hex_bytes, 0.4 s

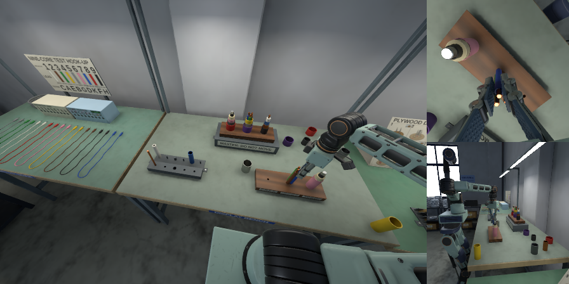R 389 556 318, 0 100 0, -65 0 -76, 14. Base. Head 10 48. Camera 1554, 0 74 67, 100 0 0

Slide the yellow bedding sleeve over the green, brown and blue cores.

7FD7FE85080D7F2800CBC800800800800800
